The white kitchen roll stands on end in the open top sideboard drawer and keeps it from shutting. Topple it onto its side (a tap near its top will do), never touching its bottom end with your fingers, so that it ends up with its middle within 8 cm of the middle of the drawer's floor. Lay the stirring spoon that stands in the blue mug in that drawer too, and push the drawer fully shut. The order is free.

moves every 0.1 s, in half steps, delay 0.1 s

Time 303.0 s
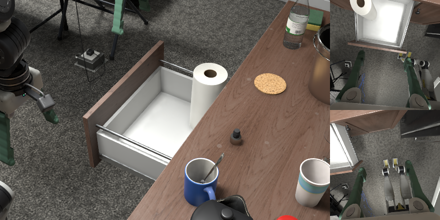C544 R433686416500600500450500413124e402590354 L482678522500600500450500413124e439569573

hold
R500506500 L500506500e502512502
R500522500e506532497 L500522500e507536509
R500538500e511554493 L500538500e511556511
R500548500e511560493 L500548500e511562511
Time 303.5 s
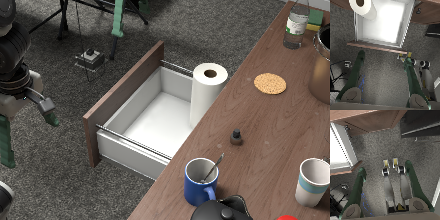C544 R433689416500600500450500413124e402593353 L482681522500600500450500413124e440572573

R500546500e509556495 L500546500e509560509
R500536500500500500500e508550497 L500536500e505554509
R500522500e506540497 L500522500e499544506
Re502522498 L500508500e498528504
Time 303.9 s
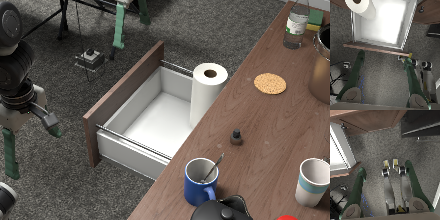C544 R433698416500600500450500413124e404605352 L482690522500600500450500413124e441585576

hold
hold
R500500500
hold
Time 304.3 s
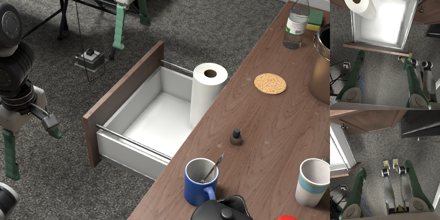C544 R433698416500600500450500413124e405608352 L482691522500600500450500413124e441588577

L506502503
L517508508500502500500e505488488
L537514514502504498500
L562522523502508498500
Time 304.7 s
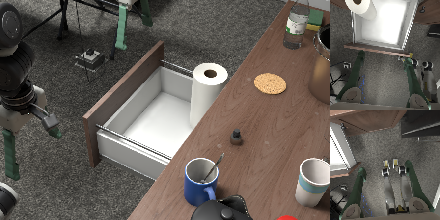C544 R433698416500600500450500413124e405607352 L485692523500600500449500414124e442587576

L579530529502510496500
L591534534502512496500
L595534536504512496500
L597532536505512494500
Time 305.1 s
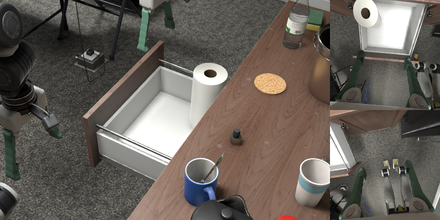C544 R433698416500600500450500413124e405607352 L502698529501600502443502418124e448588570

L597534534503512494500
L599534535503512494500
L599534537505512494500
L597534536505512494500
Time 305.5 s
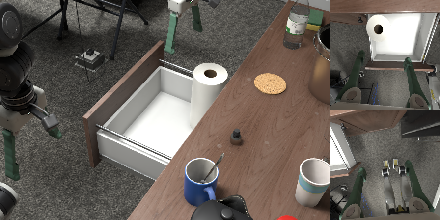C544 R433698416500600500450500413124e405607352 L523705537503600504436506424124e459590560

L597534534503512492500
L599534537503512492500
L599532537503512494500
L597534536505512494500
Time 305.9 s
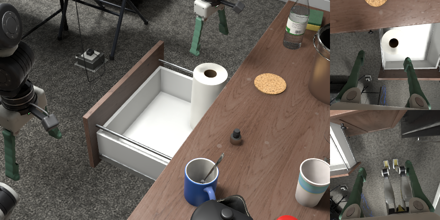C544 R433698416500600500450500413124e405607352 L543713545506600506429509430124e469598548

L593536534505512494500e543566434
L585540529503512494500e536572442
L576540526503510494500e529586451
L560546520503508494500e517590470
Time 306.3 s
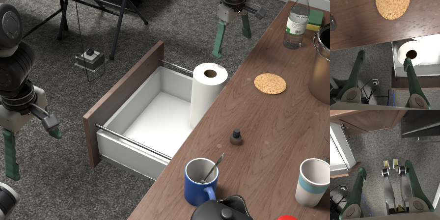C544 R433698416500600500450500413124e405607352 L562721551509599508423512437124e480613533

L547552515503508494500e510594483
L535552512503506494500e503590492
L519548506500504496500e498572500
R500500500 L510536501
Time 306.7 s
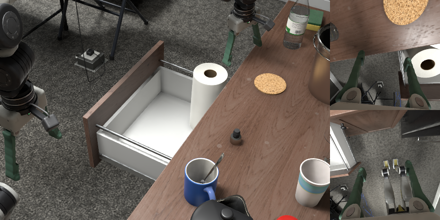C544 R433698416500600500450500413124e405607352 L571731554511599510421515441124e482634528

L504518500
hold
L502500500500500498500
hold
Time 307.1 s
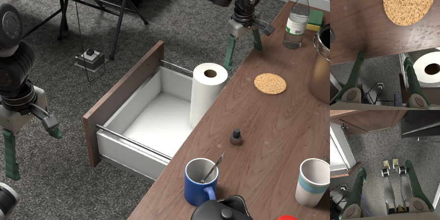C544 R433698416500600500450500413124e405607352 L571735554512599509420515441124e482641528

hold
hold
L487498491
L472498479
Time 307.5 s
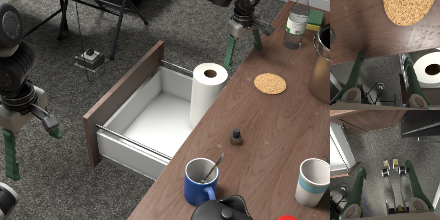C544 R433698416500600500450500413124e405608352 L571735554513599509420516441124e482640528

L459496469e499410506
L447496464e494424519
Re500502500 L442496460e489428523
L440498457500502502500
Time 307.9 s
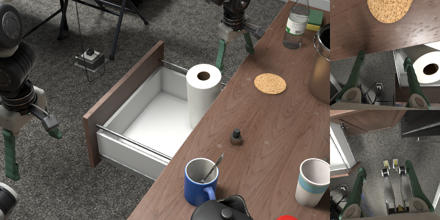C544 R433698416500600500450500413124e405608352 L561734546514599509421516442124e481619532

L440498457
L440498455
L450496462
L461498472
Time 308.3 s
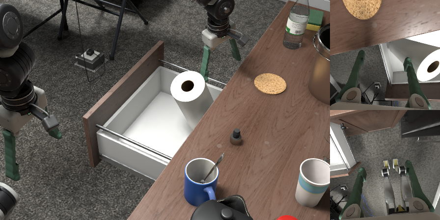C544 R433698416500600500450500413124e405608352 L549733537514599509420517442124e478608536

L478500484
hold
hold
hold
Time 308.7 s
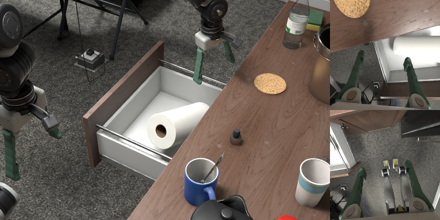C544 R433698416500600500450500413124e405608352 L546733535513599509420516442124e477606536

hold
hold
L498494484496500500460
L494484465488500499460
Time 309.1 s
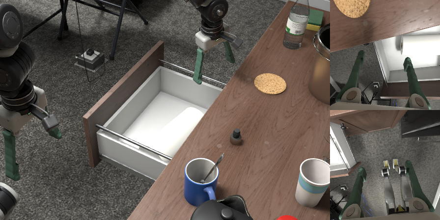C544 R433698416500600500450500413124e405608352 L546733534513599508420515442124e477606536

L490472439480500496460
L487464418473500493460
L484458402469500493460
L485454396465500492460
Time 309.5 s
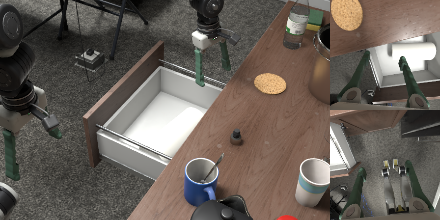C544 R433698416500600500450500413124e405608352 L543727521517598493421509440085e474602542

L485454394465500492462
L485458394462500494500
L485460392461500492500
L487462394461500492500
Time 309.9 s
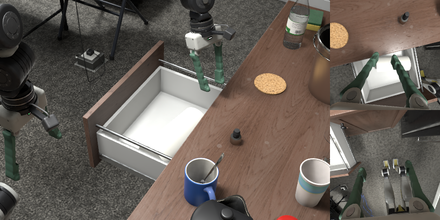C544 R433698416500600500450500413124e405608352 L540717498522592468421498439040e469601552

L487466394461500492500e489522529
L489468394461500492500e496528520
L489472396461500492500
L491474398461500492500
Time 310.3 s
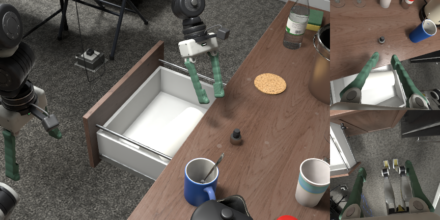C544 R433698416500600500450500413124e405608352 L537710475528578444421486441040e466605558

L491478400461500492500
L492480403461500490500
L494482405461500490500
L494484405461500492500
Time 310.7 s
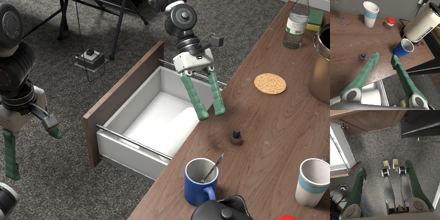C544 R433698416500600500450500413124e405608352 L536705453532558425420475446040e468614559

L494486409461500492500
L493488417465500492500
L495490437473498493500
L495494457481498494500
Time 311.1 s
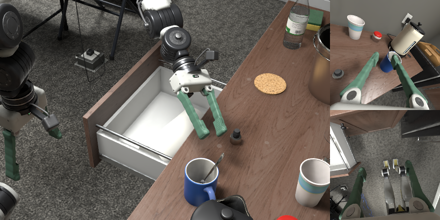C544 R433698416500600500450500413124e405608352 L534701435535536413418467453040e474624551

L498498480490500497500
hold
L500502500
hold
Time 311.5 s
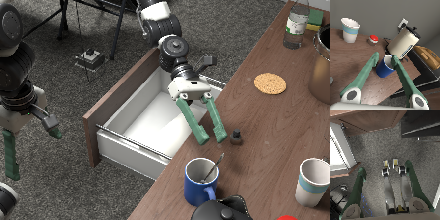C544 R433698416500600500450500413124e405608352 L534701431536530411418465455040e476628548

hold
hold
L505504488
L511508475
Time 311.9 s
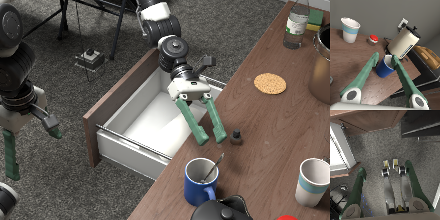C544 R433698416500600500450500413124e405608352 L534701430536530411418465455040e476628548

L516512461
L517516458498500498500
L516514463
L513510473
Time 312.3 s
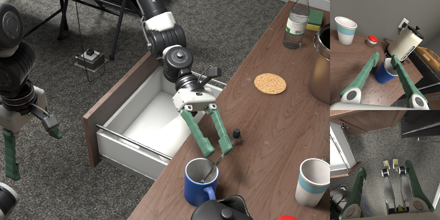C544 R433698416500600500450500413124e405608352 L537704422536529411417466456040e479630541

L508504485
hold
hold
L498500500500500500460
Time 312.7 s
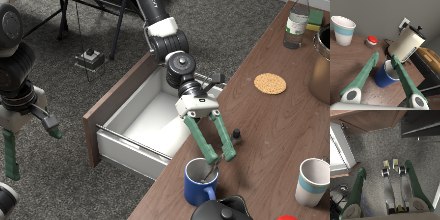C544 R433698416500600500450500413124e405608352 L539705420536528411417466456040e480632536

hold
L500500500
hold
hold
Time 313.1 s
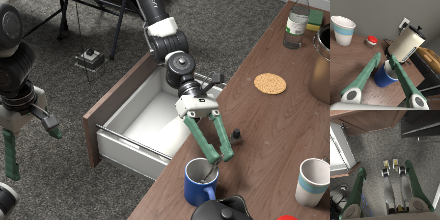C544 R433698416500600500450500413124e405608352 L539705420536529411417466456021e480632536

hold
hold
hold
hold
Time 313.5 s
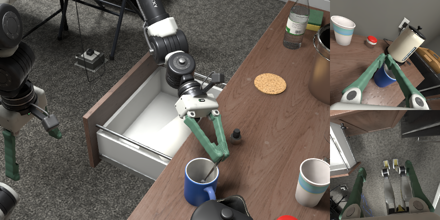C544 R433698416500600500450500413124e405608352 L538705420536528411417466456001e480632536

hold
L500484500
L500464500
L500438500
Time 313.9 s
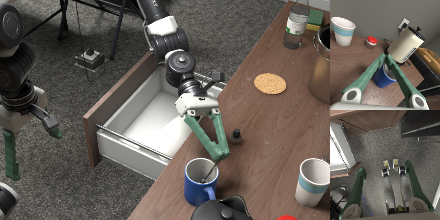C544 R433698416500600500450500413124e405608352 L539703420536528411417466455001e480631537

L500420500502500500500
L500410502
L500412500
L500430500
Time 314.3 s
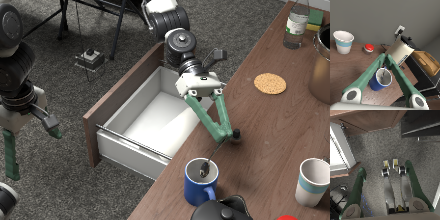C544 R433698416500600500450500413124e405608352 L539686420537529412417466455001e478622542

L500454500
L500476500
hold
hold
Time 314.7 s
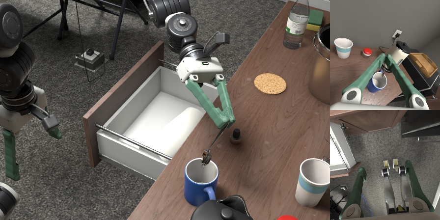C544 R433698416500600500450500413124e405608352 L539677420536529411417466455001e476616545

hold
L499508512504502500500
L495516530512504501500
L491526551520508502500
